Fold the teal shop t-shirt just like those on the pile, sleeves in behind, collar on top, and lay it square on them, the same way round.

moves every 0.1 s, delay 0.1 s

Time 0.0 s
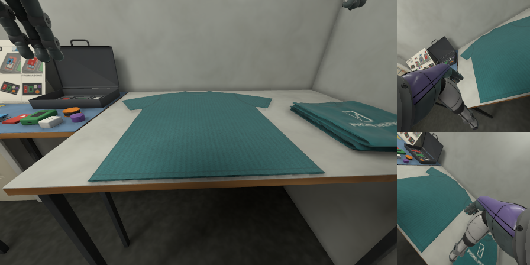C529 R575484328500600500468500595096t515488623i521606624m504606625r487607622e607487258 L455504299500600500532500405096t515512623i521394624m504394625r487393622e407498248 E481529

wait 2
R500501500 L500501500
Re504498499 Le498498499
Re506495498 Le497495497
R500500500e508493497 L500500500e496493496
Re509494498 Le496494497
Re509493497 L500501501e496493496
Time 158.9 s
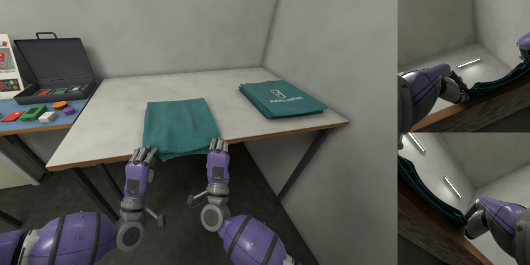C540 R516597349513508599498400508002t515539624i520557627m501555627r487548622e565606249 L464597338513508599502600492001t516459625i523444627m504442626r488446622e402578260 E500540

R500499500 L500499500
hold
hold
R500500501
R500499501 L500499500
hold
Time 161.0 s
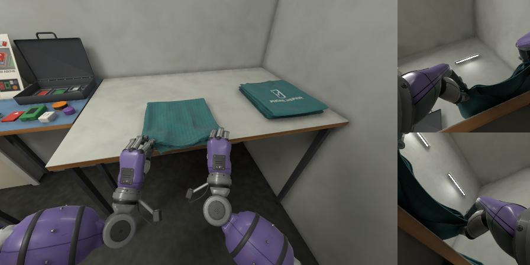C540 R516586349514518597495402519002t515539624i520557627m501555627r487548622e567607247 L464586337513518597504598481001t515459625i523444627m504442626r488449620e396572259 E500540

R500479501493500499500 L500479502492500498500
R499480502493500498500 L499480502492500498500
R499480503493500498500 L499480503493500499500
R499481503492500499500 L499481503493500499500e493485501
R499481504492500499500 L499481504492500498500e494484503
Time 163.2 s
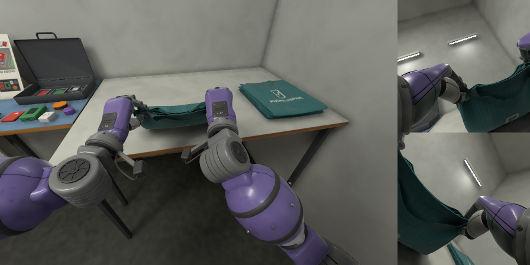C540 R514560354516551585488416553002t515538624i520557627m501555627r487548622e563599265 L463560343516551584511584447001t515459625i523444627m504442626r488449620e388553260 E500540

R499473508491500498500e499473534 L497473507491500498500
R499473508491500498500e501468534 L498473508491500498500
R499473508491500498500m504487494e502465533 L498473508491500498500
R499474508491500498500e502464530 L498474508491500498500
R499473509491500498500e500462529 L498473508491500498500
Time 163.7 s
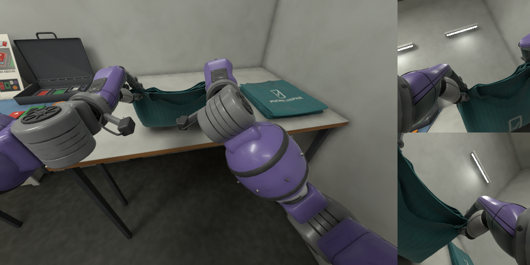C540 R514547358519563576485425565003t516538624i520556627m504555627r487547622e562585281 L462547346519563575515574434001t515459625i522444627m504442626r488449620e387544262 E500540

R499473509491500499500m500486493e496465525 L498473509491500499500
R499473509491500499500e495465521 L498474509492499499500
R499473509491500498500e497461520 L498473509492499498500
R499474509491500498500e500459518 L498473509491500498500
R500474510491500498500e501458515 L498474509491500498500
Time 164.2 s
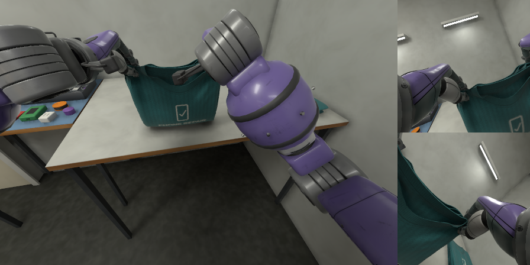C540 R513534362521573565483438576002t516538624i520556627m503554627r487547622e560566294 L461534351520573565517562424001t515459625i522444627m504442626r488449620e389534266 E500540

R500473510492500499500e500458512 L499474510492500498500
R500473510492500499500e499459510 L499474510492500498500
R500475510492499499500e498460508 L499475510492500498500
R499475511492499498500e498460505 L500474511492500498500
R500474511492500498500e496458503 L500474511492500498500
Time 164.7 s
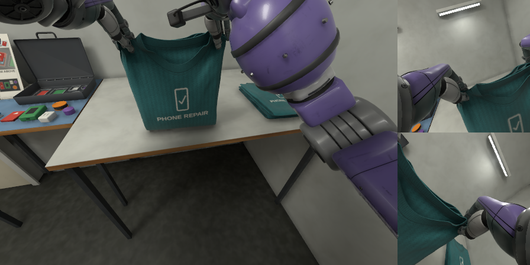C540 R513521367523582553481450585002t516538624i520556627m503554627r487547622e560544300 L460521355523582553519549415001t515460625i522445627m504442626r488449620e394526272 E500540

R500475510492500499500e494460501 L500475511492500499500
R500478509493500499500e490467500 L500478510493500499500
R500480508494500499500e489473499 L501480509494500499500
R500485507495499499500 L501485507495500499500
R500488506497499499500 L500488505497499499500
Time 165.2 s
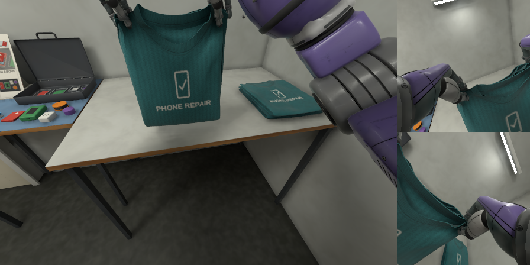C540 R513510371526587541480463591002t516537625i520556627m503554627r487547622e556525300 L461509360526587541520537409001t515460625i522445627m504442626r488449620e401517278 E500540

R500491504498500500500 L500491504498499499500m500511495
R500496502499500500500
L500499501
L500500500500500500500
hold
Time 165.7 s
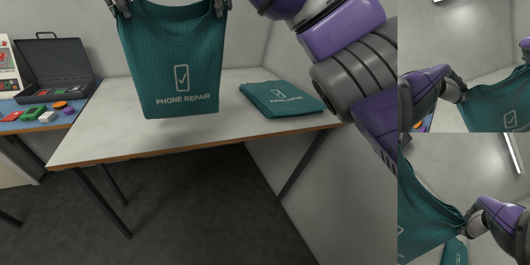C540 R513507373526588539479466592002t516537625i520556627m503554627r487547622e553520300 L461506362526588539521534408001t515460625i522445627m504442626r488449620e404515280 E500540

hold
hold
hold
hold
hold
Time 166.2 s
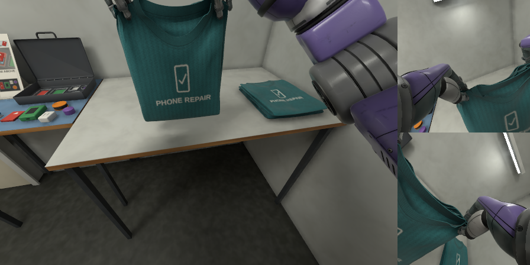C540 R513507373526588539479465592002t516537625i520556627m503554627r487547622e553521300 L461506361526588539521534408001t515460625i522445627m504442626r488449620e404515280 E500540

hold
B505498498
B515495494
B527490489
R502502504 L502502505499500500500 B539485485
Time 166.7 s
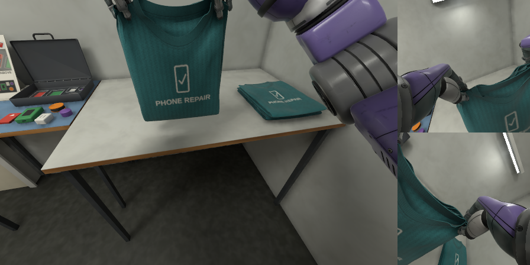C540 R513506373526588540479465591002t516537625i520556627m503554627r487547622e553521300 L461506361527588539521535408001t515460625i522445627m504442626r488449620e404515279 E500540

B548481482
B555479479
B560477476
B562476475
B560476476
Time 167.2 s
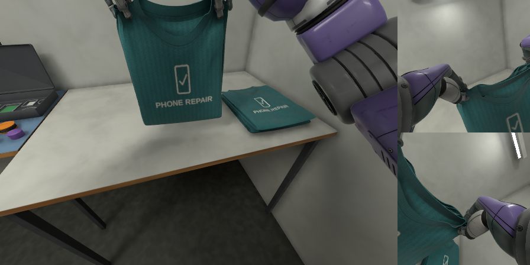C540 R513507373526588539479465592002t516537625i520556627m503554627r487547622e551521297 L461506362527588539521534408001t515459625i522445627m504442626r488449620e403514276 E500540

B556478478
B550481480
B541484483
B532488487
B520492492
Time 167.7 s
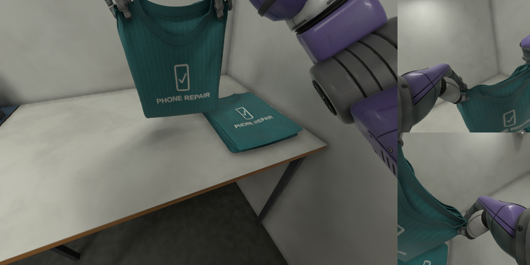C540 R513507373526588539479466592002t516537625i520556627m503554627r487547622e553520299 L461507362526589538521534408001t515459625i522445627m504442626r488449620e405514279 E500540

B508497497
R498498497
hold
hold
hold
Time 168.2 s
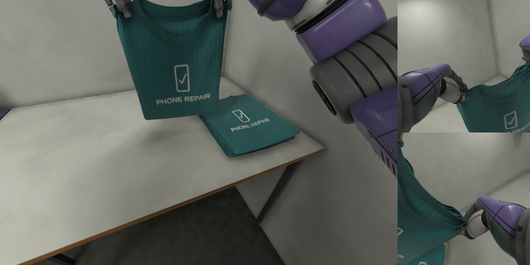C540 R513506373526588539479465591002t516537625i520556627m503554627r487547622e553521300 L461506362527588539521534408001t515459625i522445627m504442626r488449620e405514280 E500540

hold
hold
hold
hold
R503500500 L503500499
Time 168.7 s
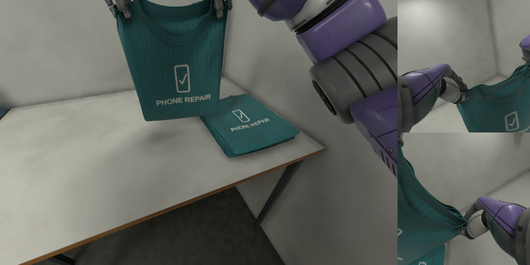C540 R513507373526588539479465592002t516537625i520556627m503554627r487547622e553521300 L461506362527588539521534408001t515459625i522445627m504442626r488449620e405514280 E500540

R506500499 L506500498
R509500498500499500500 L509500497500499500500
R510500497 L511499496
R513499497499499500500e515499498 L514499495499499500500
R515499497e519495497 L516499494499499500500
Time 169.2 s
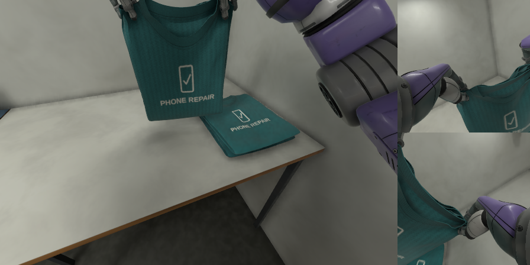C540 R517507372526588539478465591002t516537625i520556627m503554627r487547622e556522300 L465506360526588539522534408001t515459625i522445627m504442626r488449620e406514281 E500540

R518499496499499500500 L519500493
R520500495499498500500 L520500493499498500500
R522499495499498500500 L522499492
R525499495499498499500 L525499491499498500500
R526499494 L528499490499498500500
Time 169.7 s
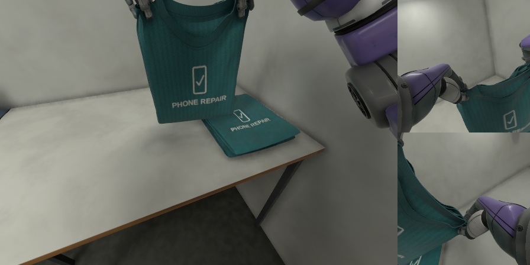C540 R527506370525589539476467591002t516537625i520556627m503554627r487547622e566522299 L475506357526589538524532408001t515459625i522445627m504442626r488449620e411511284 E500540

R527500494499498500500 L529499490499498500500e518490507
R529500494498498500500 L530500490499498500500e519488506
R530499494498498500500 L531499490499498499500
R529499493499498500500 L531499490499498499500
R529499493499498499500 L530499490499498500500
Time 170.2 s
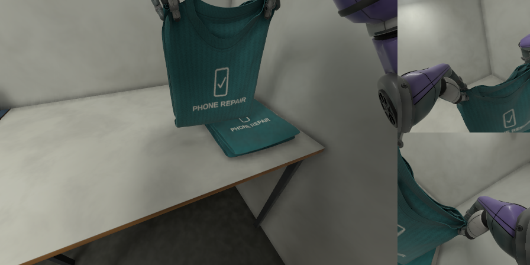C540 R542506367524589538472469591002t516537625i520556627m503554627r487547622e576524296 L491506352525589537528530409001t515459625i522445627m504442626r488449620e421507288 E500540

R530499494498498499500 L530500489499498500500
R530499494498498500500 L531500489499498500500
R529500494499498500500 L530499489499498500500
R528500493499498500500 L530499490499497500500e527489502
R529499493499498500500 L531499489
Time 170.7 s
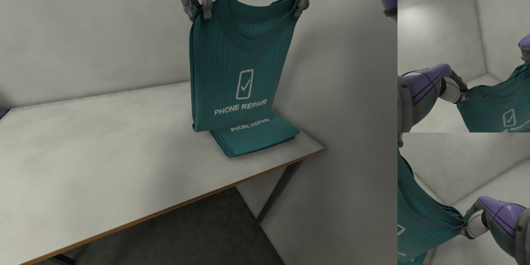C540 R557506364523590537468471590002t516537625i520556627m503554627r487547622e586526292 L506506346524590537531529410001t515459625i522445627m504442626r488449620e434503291 E500540

R528499494499498499500 L530499489499498500500
R527499494499498499500e517499489 L528499490499498499500
R526500495499498500500 L526500491499498499500
R523499495499498500500 L524500492
R521500496 L522500493500498500500
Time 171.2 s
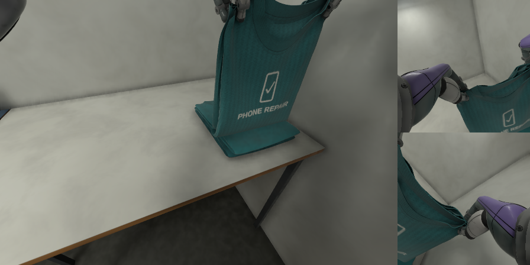C540 R571506361522590537465472589002t516537625i520556627m503554627r487547622e595527287 L521506341523590536535527410001t515460625i522445627m504442626r488449620e448499292 E500540

R518499496499499500500 L519499494
R516499496499499500500 L517499494499499500500
R514499496499499500500 L514499494499499500500
R512500497 L512500495
R509500498500499500500 L509500497
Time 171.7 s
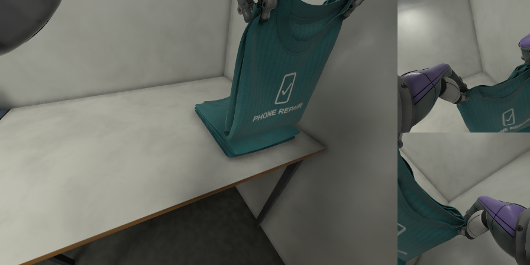C540 R579506359522591536463474589002t516537625i520556627m503553627r487547622e599528284 L530506338522591536537526411001t515460625i522445627m504442626r488449620e458497291 E500540

R507500499 L507500498500499500500
L504500498
R501500500
hold
hold
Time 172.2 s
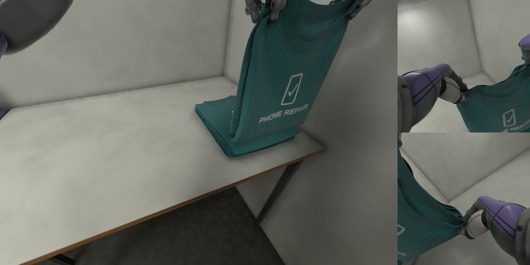C540 R582506358521591536462474589002t516537625i520556627m503553627r487547622e600528283 L533506337521591536538526411001t515460625i522445627m504442626r488449620e462497291 E500540

hold
E487500
E464500
E443500
E439500
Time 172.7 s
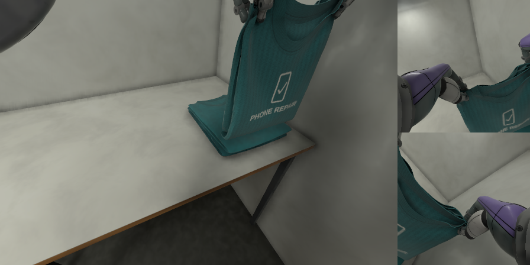C540 R572506364519591538456474586002t516537625i520556627m503553627r487547622e596528290 L525506339519591538545526414001t515460625i522445627m504442626r488449620e457497287 E496540

E457500
L500499500
hold
hold
hold
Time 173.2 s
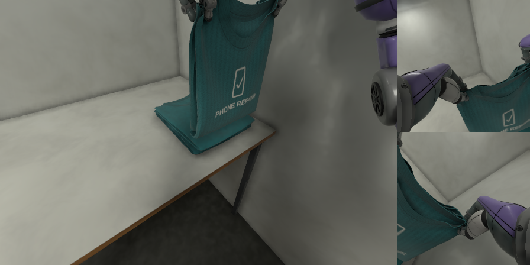C540 R546506375512591540441474576002t516537625i520556627m503553627r487547622e584528306 L504506342512591540560526424001t515460625i522445627m504442626r488449620e448497278 E485540

hold
L500500500
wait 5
R501500498500500499500 L501500499e499497498
R502500497 L502501498499500499500
R503501496499500499500 L503501496
R504502495 L503502495
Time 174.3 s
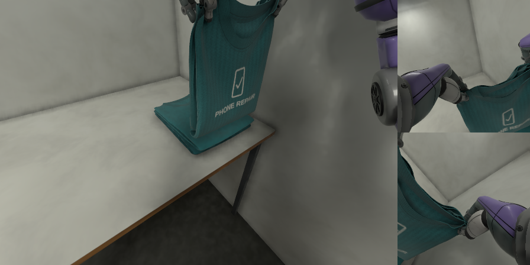C540 R547506374512591540440474576002t516537625i520556627m503553627r487547622e584528306 L505506341512591540560526424001t515460625i522445627m504442626r488449620e448496278 E485540

R505503494499500499500 L504503494499500499500
R506503494498500499500 L505503493
R505504494498500499500 L505504493498500499500
R504505494498500499500 L505505494498501499500
R503506495 L504506496498501499500e499500499
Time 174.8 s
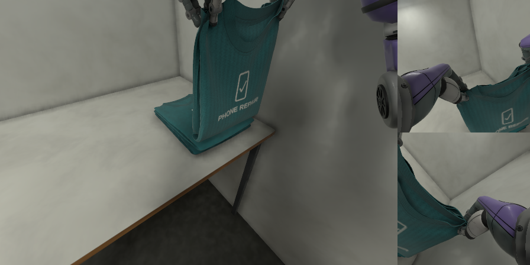C540 R549508371514591538440477577002t516537625i520556627m503553627r487547622e586529305 L507508338513591539560523424001t515460625i522445627m504442626r488449620e448497278 E485540

R503506497499500499500 L502507497499500499500e498497498
R502507499498500498500 L501507498499500499500e497497498
R500507500 L500507499498500499500e497497498
R499509500498500499500 L499508500498500499500
R500510500 L499509501499500498500
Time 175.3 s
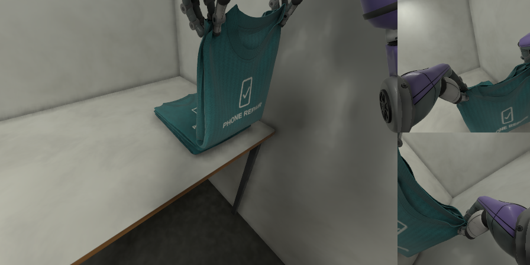C540 R550511370516592536439480577002t516537625i520556627m503553627r487547622e588531304 L508511337515592536560520423001t515460625i522445627m504442626r488449620e448496278 E485540

R500510500499500499500 L500510501499500498500
R499509501499500499500 L499509501498500499500
R498508503498500499500 L498508502498500499500
R497507505498500498500 L497507504498500499500
R493506508498500498500 L494506509498500499500
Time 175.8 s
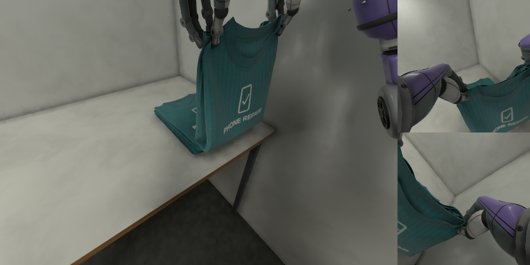C540 R550516370517593534439483578002t516537625i520556627m503553627r487547622e588533304 L508516337518593533560517422001t515460625i522445627m504442626r488449620e446498279 E485540

R490504512498500498500 L490505513498500499500
R488504516498500499500 L487505516498500498500
R487504518498500499500 L487504517498500498500
R486506518498500498500 L487505518498500498500
R487506517499500498500 L487506517
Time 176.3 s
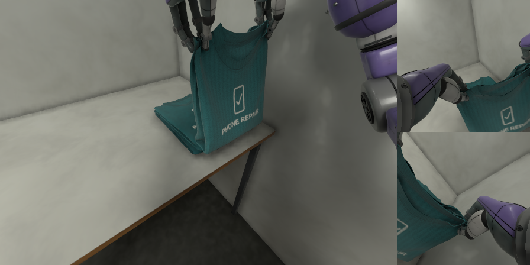C540 R545519377520593530439488578002t516537625i520556627m503553627r487547622e582531307 L503519344520593530561512422001t515460625i522445627m504442626r488449620e443502280 E485540

R488507516499500498500 L487507516498500498500
R489508515498500499500 L488508516e495504501
R489510515498500499500 L488510516498500498500
R488512515499500498500 L489512515
R488513515499500498500 L489513514498500498500
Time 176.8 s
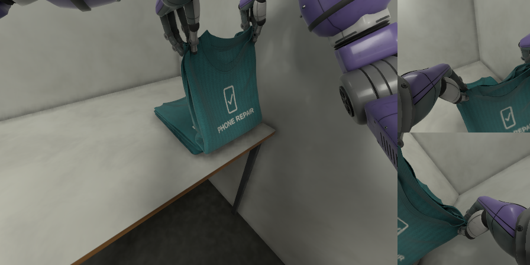C540 R539523385522594526438493578002t516537625i520556627m503553626r487547622e574529310 L497523352523594527561508421001t515460625i522445627m504442626r488449620e440505281 E485540

R490512514498500499500 L490512514
R491511512498500499500 L491510512499500499500
R493509510 L492509510499500499500
R494507507500500499500 L494508507
R496505505 L496505505
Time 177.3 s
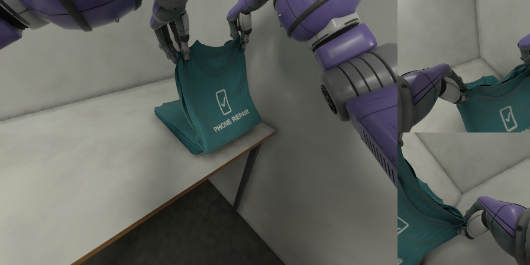C540 R534529391525594524438496579002t516537625i520556627m503553626r487547622e567529312 L492528358525594524561505421001t514460625i522445627m504442626r488449620e439510282 E485540

R498503503 L498502503499499500500
hold
L501500500500500500500
hold
hold
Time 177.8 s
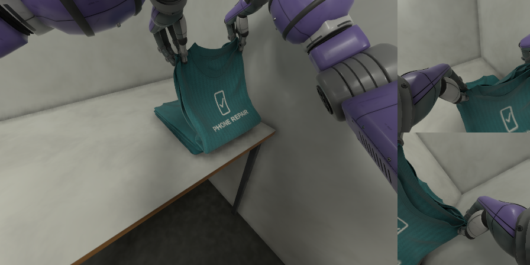C540 R533530393525594524438497579002t516537625i520556627m503553626r487547622e565529312 L491530360525594523562503421001t514460625i522445627m504442626r488449620e439511282 E485540

hold
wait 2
R498501502 L498502502
R496503505499500500500 L496503505
R493505509 L493505509499500499500
R491506512 L491506511
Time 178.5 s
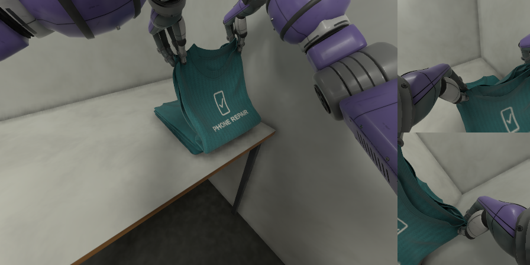C540 R532531394525594523438498579002t516537625i520556627m503553626r487547622e564528312 L490531362525594523561503421001t514460625i522445627m504442626r488449620e439511283 E485540

R490506513500500499500 L491507512
R490507513499500499500 L490507513
R490507513 L490507513499500500500
R490507513 L490508513499500499500
R490507513500500499500 L491507513
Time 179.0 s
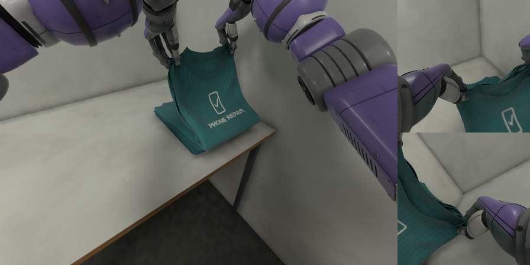C540 R527535400526594522438499579002t516537625i520556627m503553626r487547622e556524313 L485535367526594522561502421001t514460625i522445627m504442626r488449620e439514283 E485540

R491506513 L491507512
R492504510 L493505509500500500500
R494504507500500500500 L495504507
L498502504
hold
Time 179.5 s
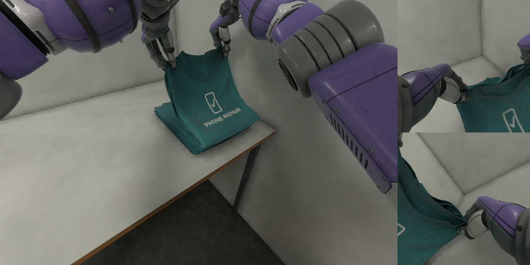C540 R523538406527594521438500579002t516537625i520556627m503553626r487547622e545517312 L481538373527594521561500421001t514460625i522445627m504442626r488449620e440516284 E485540

hold
hold
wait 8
R501500499 L501500499 B501500500
R502500498 L502500497e499495499 B502501500
R503500497 L502500497e498497499 B504502500
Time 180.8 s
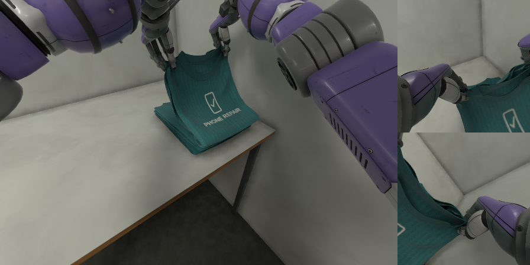C540 R523538406527594521438500579002t516537625i520556627m503553626r487547622e544517312 L481538373527594521561501421001t514460625i522445627m504442626r488449620e441516284 E485540

R503500495 L502499496e499498500 B505502501
R504499495 L504499495 B506502501
R506502494499501500500 L506501493499500500500 B507502501
R507499493 L506499493 B508502501
R506500491 L506500492 B509503501
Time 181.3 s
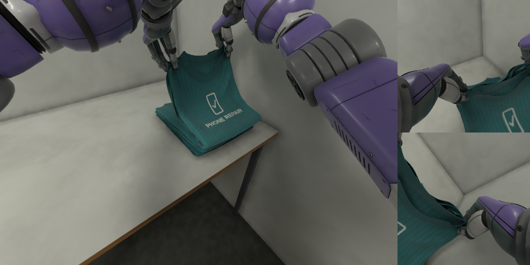C540 R525537404527594521439500579002t516537625i520556627m503553626r487547622e550522313 L483538371527594521561500421001t514460625i522445627m504442626r488449620e439515284 E485540

R507501490 L507500491 B510504501
R508500489 L508500490 B512504501
R509500489 L508500489 B513504501
R509500489e518507498 L509500489 B513504501
R510500488 L510500488500501500500 B513504501
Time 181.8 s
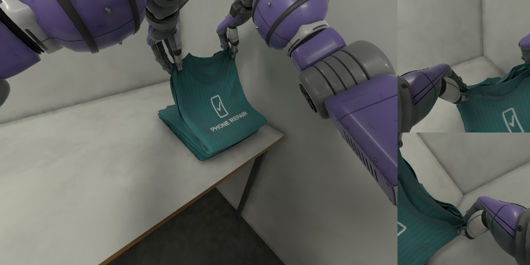C540 R529537399527594521439500579002t516537625i520556627m503553626r487547622e559529314 L486538366527594521561500421001t514460625i522445627m504442626r488449620e438515284 E485540

R511500486 L510499487 B514505502
R511500487 L510500487 B515505502
R510500486499501500500 L510500487 B516505501
R511500485 L511500486 B517505501
R513500485 L512500486499501500500e501495499 B517505502
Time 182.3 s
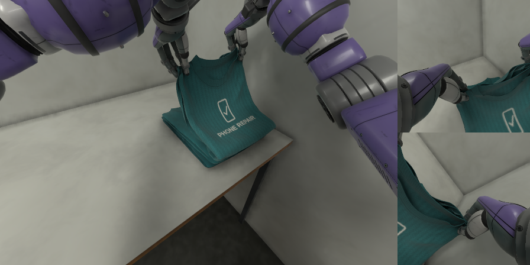C540 R535538392527594521439500579002t516537625i520556627m503553626r487547622e568533312 L492538359527594521561500421001t514460625i522445627m504442626r488449620e438515283 E485540

R512500486 L511500486 B516505502
R512499485 L511500484 B516506502
R511500484 L511500485 B517506501
R512500484 L512500485 B517506502
R512501485500501500500 L512500486 B517505502
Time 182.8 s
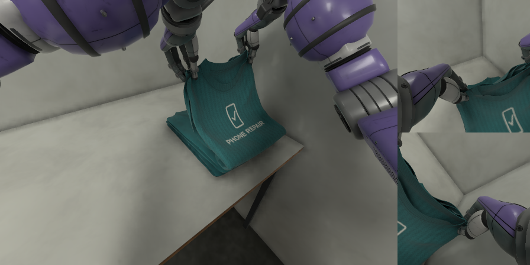C540 R541537384527594521440500580002t516537625i520556627m503553626r487547622e577537309 L498538352527594520560500420001t514460625i522445627m504442626r488449620e438513283 E485540

R512500485 L512500485500501500500 B517505502
R511499485 L511499485 B517505501
R511500485 L511500486 B516505501
R511500486 L510500486 B516505502
R511500486 L510500486 B515505502
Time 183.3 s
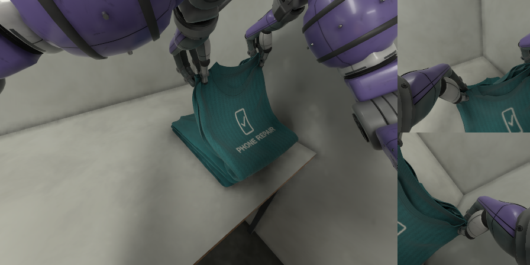C540 R547538376527594521440500580002t516537625i520556627m503553626r487547622e585540305 L504538344527594520560500420001t514460625i522445627m504442626r488449620e440513283 E485540

R510500487499501500500 L510499487e503495499 B514505501
R509500488 L509500488 B513505501
R510499487 L510499488500501500500 B513504501
R509500489 L508500490 B513504501
R508500490 L508500490 B512504501
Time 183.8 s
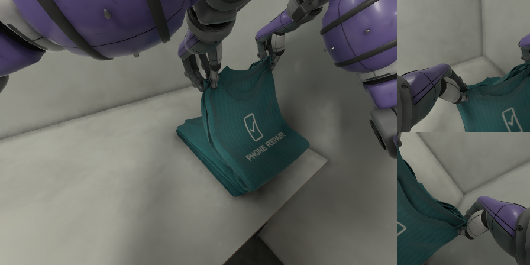C540 R552538369527594520441500581002t516537625i520556627m503553626r487547622e591542302 L509538337528594520559500419001t514460625i522445627m504442626r488449620e441511283 E485540

R506500491e510500493 L506500491 B510503501
R506499491e510499493 L506500491 B509503501
R507499492 L506500492 B508503501
R505500494 L505500494 B507502501
R503500495 L503500495 B506502501
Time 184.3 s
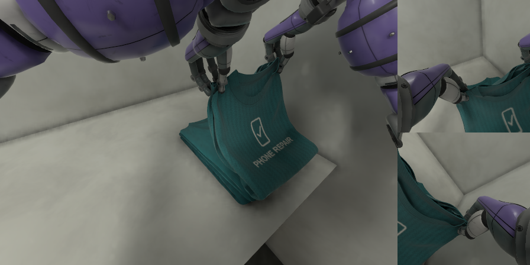C540 R556538364527594520441500581002t516537625i520556627m503553626r487547622e596542299 L513538333528594520559500419001t514460625i522445627m504442626r488449620e443511284 E485540

R503500495 L503500496 B505502501
R503500496 L503500497 B504501500
L501500498
L501500499 B501500500
R501500499
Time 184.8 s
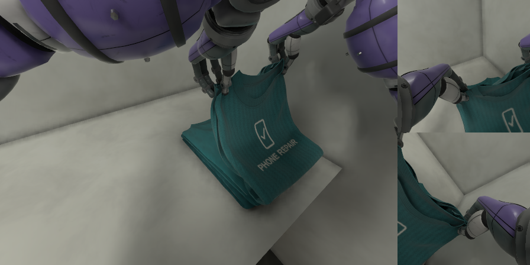C540 R557538362528594520441500581002t516537625i520556627m503553626r487547622e598542297 L514538331528594520559500419001t514460625i522445627m504442626r488449620e444511284 E485540

L500499499
hold
hold
hold
hold
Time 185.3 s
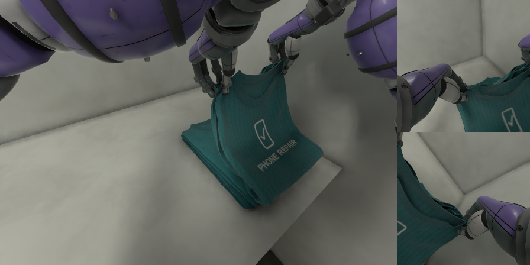C540 R557538362527594520441500581002t516537625i520556627m503553626r487547622e598542297 L514538331528594520559500419001t514460625i522445627m504442626r488449620e444511284 E485540

hold
R499503502 L499503502
R497506505499500499500 L497506505499500499500e495497498
R494509508498500498500 L494509508498500498500e491496497
R492512510497500498500 L491511510497500498500e491502499
R491515512497500498500 L490515512497500498500e492508501
R490518514497500498500 L490518514497500498500
